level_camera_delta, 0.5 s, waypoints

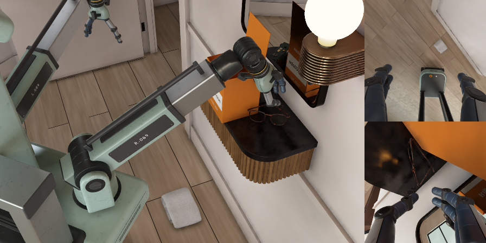R 260 943 1045, 46 86 21, 25 -36 90, 26, tips 0 -22 146, 12 21 146, -12 21 146. L -360 1046 1551, 0 100 0, 92 0 -40, 126, tips 0 75 145, 12 -74 147, -12 -74 147. Camera 2146, -3 71 71, 100 4 0

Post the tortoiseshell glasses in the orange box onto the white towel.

R489521508482489552501t500500500i500500500m500500500
